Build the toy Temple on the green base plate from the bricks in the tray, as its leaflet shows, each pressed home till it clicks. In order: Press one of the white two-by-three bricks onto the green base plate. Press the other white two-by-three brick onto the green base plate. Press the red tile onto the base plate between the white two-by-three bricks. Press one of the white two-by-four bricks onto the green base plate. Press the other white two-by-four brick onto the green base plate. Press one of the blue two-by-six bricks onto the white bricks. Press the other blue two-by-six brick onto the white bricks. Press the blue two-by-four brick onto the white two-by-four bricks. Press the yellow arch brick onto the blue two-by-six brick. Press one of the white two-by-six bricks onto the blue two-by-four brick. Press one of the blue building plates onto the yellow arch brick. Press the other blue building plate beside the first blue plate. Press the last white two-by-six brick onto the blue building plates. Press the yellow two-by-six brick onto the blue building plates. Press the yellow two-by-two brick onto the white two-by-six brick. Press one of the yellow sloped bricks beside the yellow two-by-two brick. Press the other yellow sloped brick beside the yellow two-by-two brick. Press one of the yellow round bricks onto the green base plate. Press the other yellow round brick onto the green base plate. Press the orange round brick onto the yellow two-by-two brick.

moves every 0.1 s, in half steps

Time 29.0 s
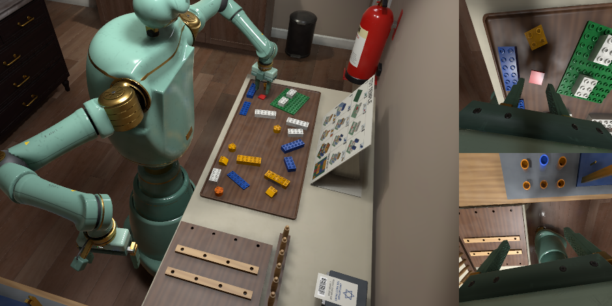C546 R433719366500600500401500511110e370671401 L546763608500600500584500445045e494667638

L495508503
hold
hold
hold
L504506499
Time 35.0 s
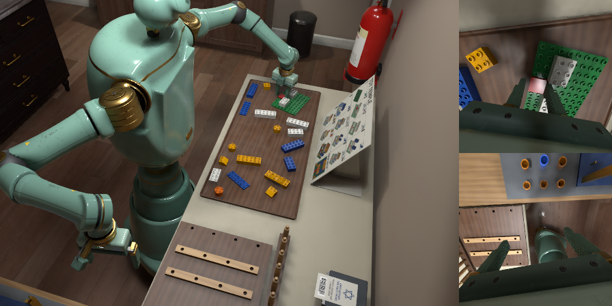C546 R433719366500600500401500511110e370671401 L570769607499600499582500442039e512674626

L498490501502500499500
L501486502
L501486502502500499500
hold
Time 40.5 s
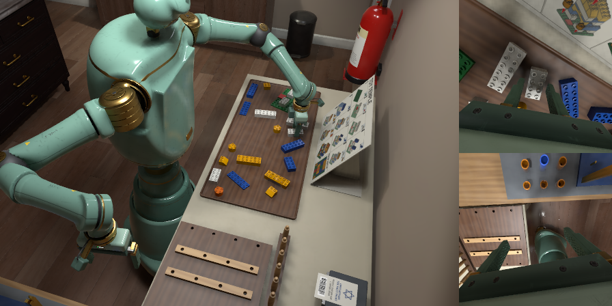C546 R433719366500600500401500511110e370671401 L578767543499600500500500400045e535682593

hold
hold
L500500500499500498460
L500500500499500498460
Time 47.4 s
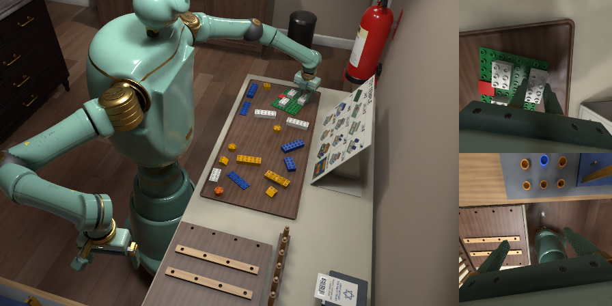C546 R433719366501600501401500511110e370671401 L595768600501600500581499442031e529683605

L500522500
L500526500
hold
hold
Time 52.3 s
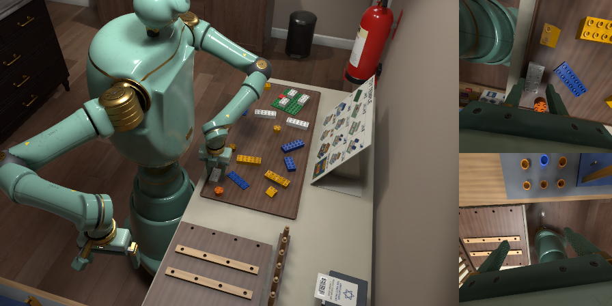C546 R433719366500600500401500511110e370671401 L493763479500600501597500476044e532686536

hold
hold
L497504505
L494508508
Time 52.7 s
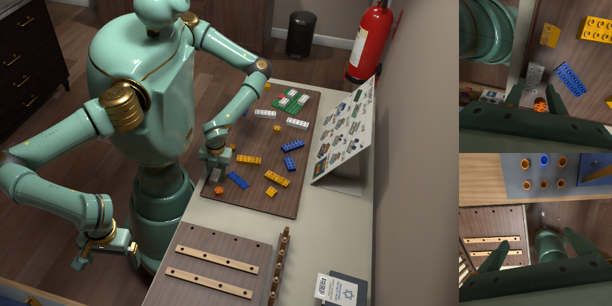C546 R433719366500600500401500511110e370671401 L493764479500600500597500476044e533686537

L494516510
L496522509
L498520507
L499514502
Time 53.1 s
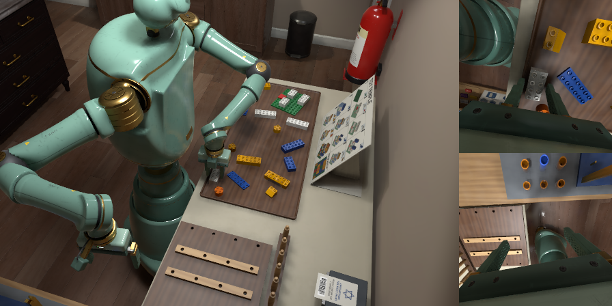C546 R433719366500600500401500511110e370671401 L492768481500600500597500476044e532689537

L500508500
L500502500
hold
L500498500500498500460
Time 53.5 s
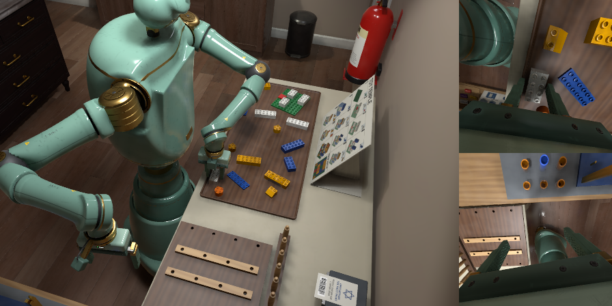C546 R433719366500600500401500511110e370671401 L492769481500600500597500476044e532690538

L500500500500498500460
L500500500500500500460
L498500501500500500490
L500498500500500500490
L501486502500500500490
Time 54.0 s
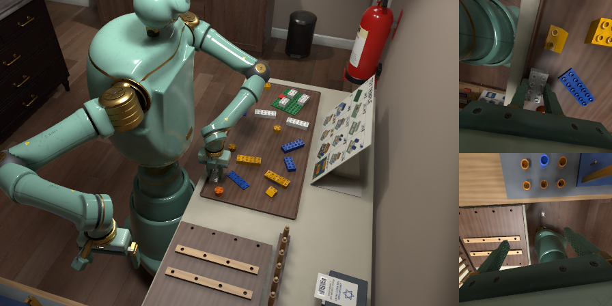C546 R433719366500600500401500511110e370671401 L492769481500600500597500477031e532690537

L503470503
L515460519500504500500
L533456537500506500500
L549466557500506500500
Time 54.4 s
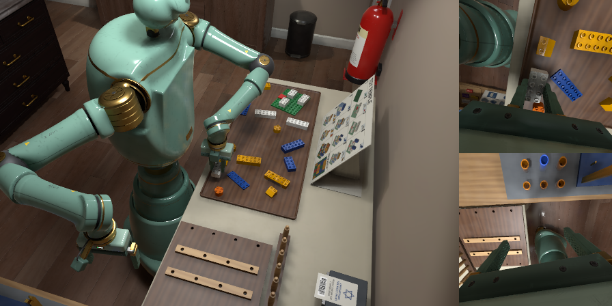C546 R433719366500600501401500511110e370671401 L494762484500600499597500475031e536683542

L563480572502506499500
L569488579502508501500
L569492579502508501500e514488604
L569496579502508499500
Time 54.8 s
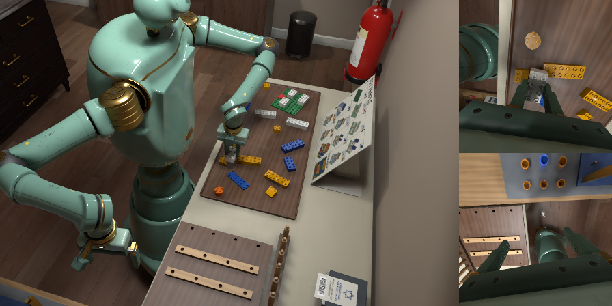C546 R433719366500600501401500511110e370671401 L510758502500600500595500469031e540679564

L569498579500508500500
L567498579500508500500
L569498579502508499500
L569498579502508499500
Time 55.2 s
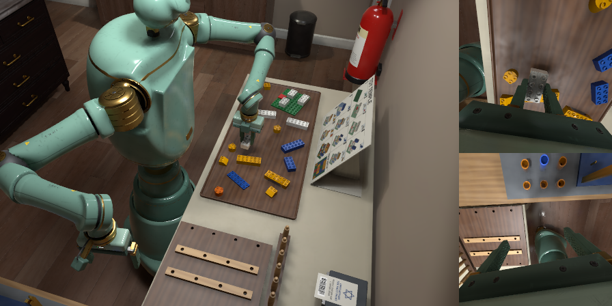C546 R433719366501600501401500511110e370671401 L525757519500600499593500463031e538676586

L569498579502508499500
L569498579500508500500
L569498579500508500500
L567498579502508499500
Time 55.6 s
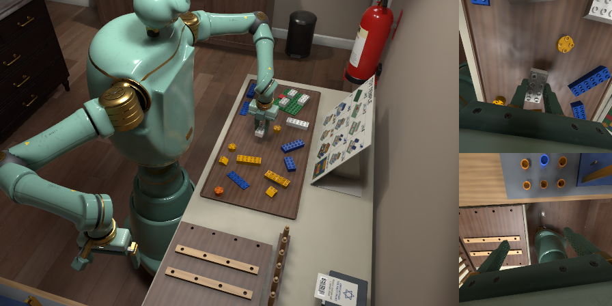C546 R433719366500600501401500511110e370671401 L541757536500600499590500457031e532673603

L569498579502508499500
L569498579500508500500
L569498579500508500500
L569498579502508499500
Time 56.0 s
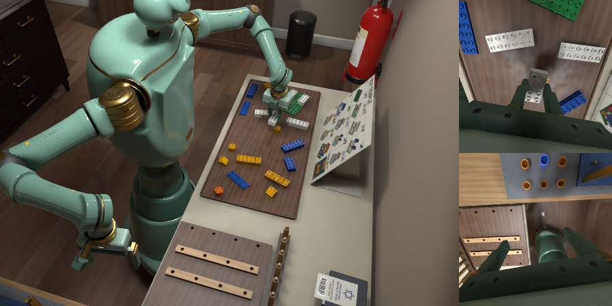C546 R433719366500600500401500511110e370671401 L556757553499600499587500452031e526672612

L568496577502508499500
L566498577500508500500
L566498577499508498500
L569498579501508498500
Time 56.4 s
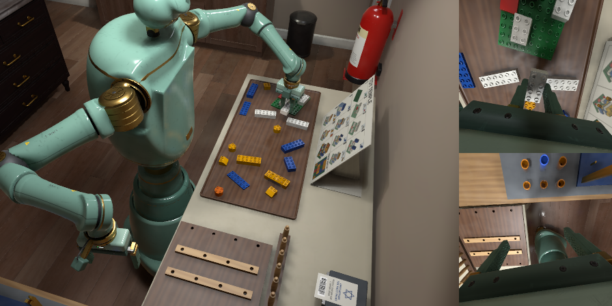C546 R433719366500600500401500511110e370671401 L572757570499600499584500446031e523672616

L566500575502506499500
L554518562500506500500e512508484
L541532545499506498500
L523534525
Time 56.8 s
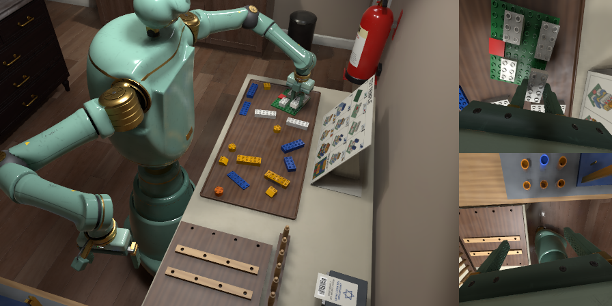C546 R433719366500600500401500511110e370671401 L583759583499600499582500443031e525674613

L506532509
L499518498
L499506498
hold
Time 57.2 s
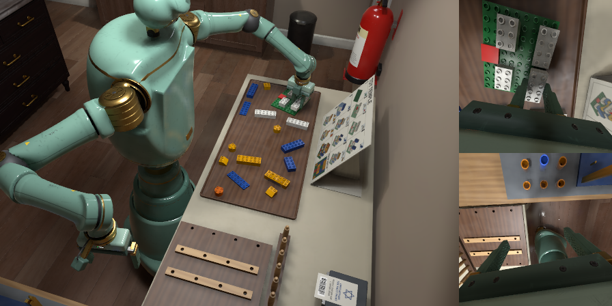C546 R433719366500600500401500511110e370671401 L585765585500600499582500442031e526676612

hold
hold
hold
L499498498
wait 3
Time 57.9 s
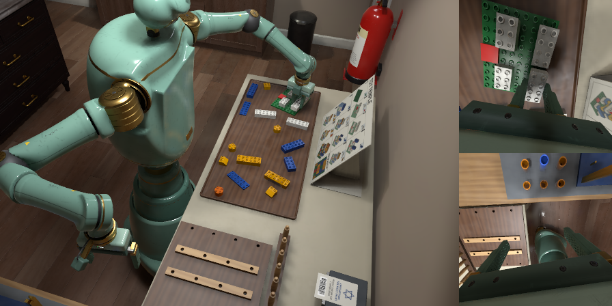C546 R433719366500600500401500511110e370671401 L585765585500600499582500442031e526676612

L501504504
L504508507499498498500
L503508505
hold
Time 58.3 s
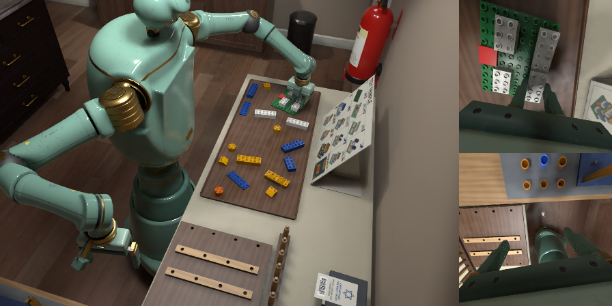C546 R433719366500600500401500511110e370671401 L586766586501600499582499443031e526677611

L500504500
L500504500
L500504500
hold
L500504500
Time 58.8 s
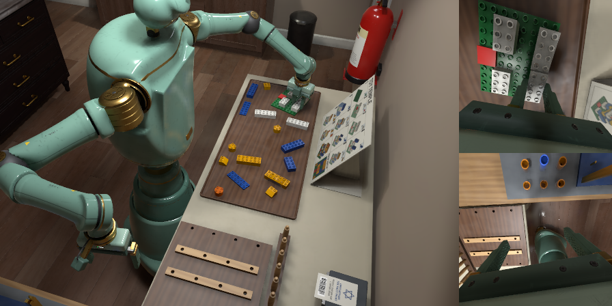C546 R433719366500600500401500511110e370671401 L586767586501600499582499443031e526678611

L500506500
L500512500
L500518500
L501524502
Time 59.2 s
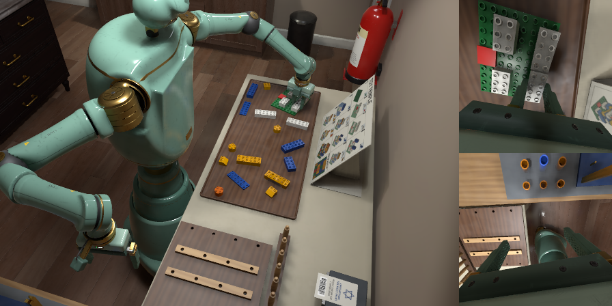C546 R433719366501600501401501511110e370671401 L586767586501600499582499443031e526678610

L501526502
L499526502
hold
L498514501
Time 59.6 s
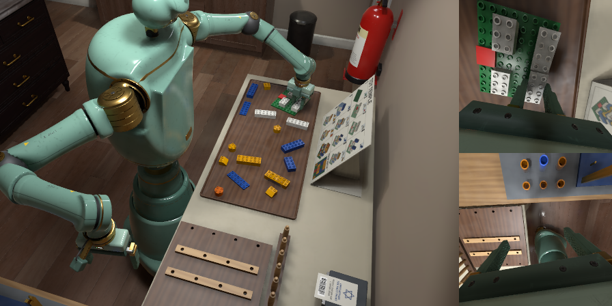C546 R433719366501600501401501511110e370671401 L586768586501600499582499443031e526678610

L498506501
L500504500
hold
hold
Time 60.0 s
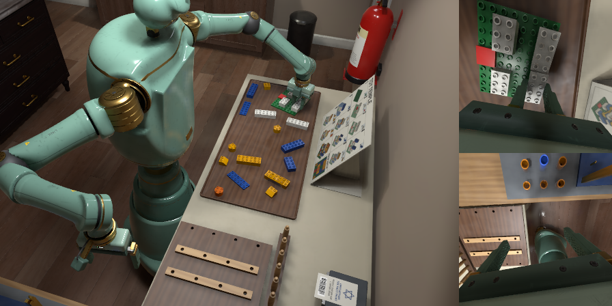C546 R433719366500600500401500511110e370671401 L586768586501600499582499443031e526678611

hold
L500498500
L500494500
hold
L498496501
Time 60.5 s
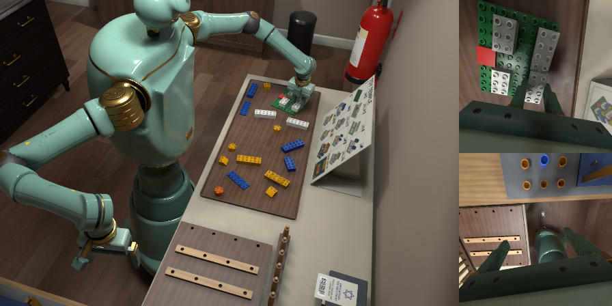C546 R433719366500600500401500511110e370671401 L586767586501600499582499443031e526678611

L499496502
L501498502
hold
hold
L498502501
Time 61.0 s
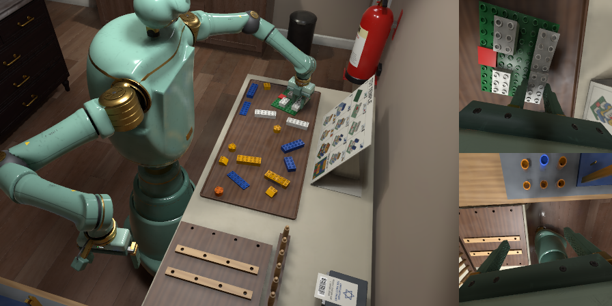C546 R433719366500600500401500511110e370671401 L586767586501600499582499443031e526678611

L498504501
L500506500
hold
L500502500
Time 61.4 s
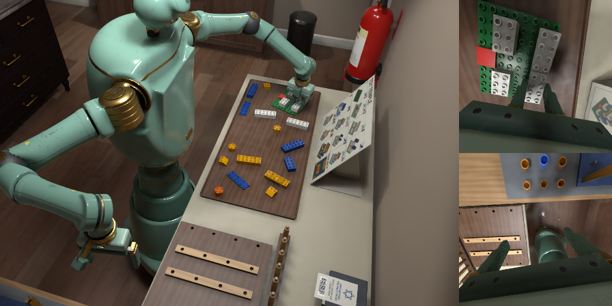C546 R433719366500600500401500511110e370671401 L586768586501600499582499443031e526678611

L500502500499500498500
L500504500
L500506500
L500512500
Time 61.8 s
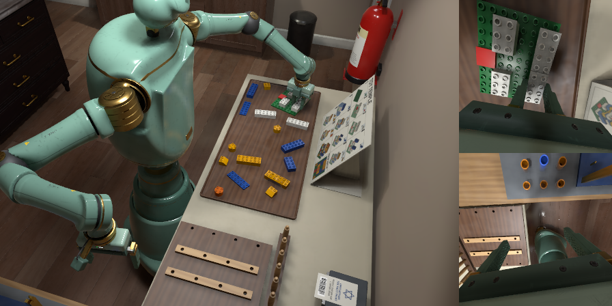C546 R433719366500600500401500511110e370671401 L586768586502600499582498443031e526678611

L501518502
L499522502
L499526502
hold
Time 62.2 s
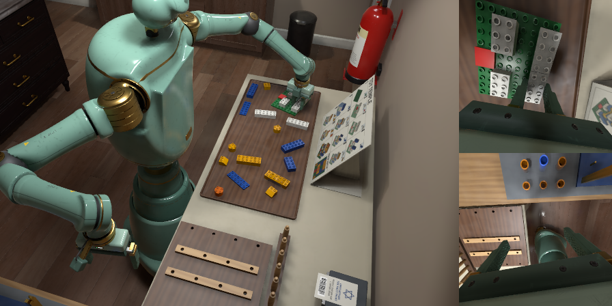C546 R433719366501600501401501511110e370671401 L586769586502600499582498443031e526679610

hold
L498512501
L498504501
L498502501
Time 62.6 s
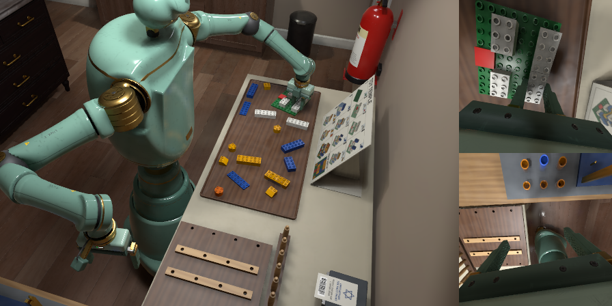C546 R433719366500600500401500511110e370671401 L586769586502600499582498443031e526679611

hold
hold
L500502500501500502513
hold
